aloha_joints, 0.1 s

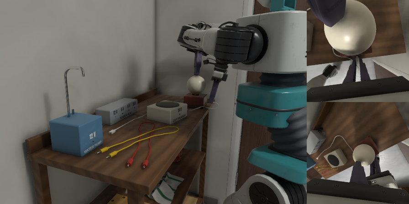R joints 105 8 -102 48 -49 95 -133, 523 -22 188, -28 29 -91, -16 -95 -25, 0. L joints 98 -10 -107 72 93 -81 120, 463 -83 40, 16 13 -98, 63 -78 0, 13. Torso joints 302. Base. Camera -415 737 314, 86 -45 -24, -47 -88 0
[1.708, -0.179, -1.860, 1.249, 1.625, -1.421, 2.090, 0.10, 1.833, 0.146, -1.780, 0.833, -0.849, 1.660, -2.322, 0.00, 0.302, 0.000, 0.000, 0.000]

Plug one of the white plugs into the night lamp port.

[1.708, -0.173, -1.869, 1.239, 1.632, -1.413, 2.073, 0.00, 1.816, 0.142, -1.787, 0.832, -0.855, 1.651, -2.328, 0.00, 0.301, 0.000, 0.000, 0.000]
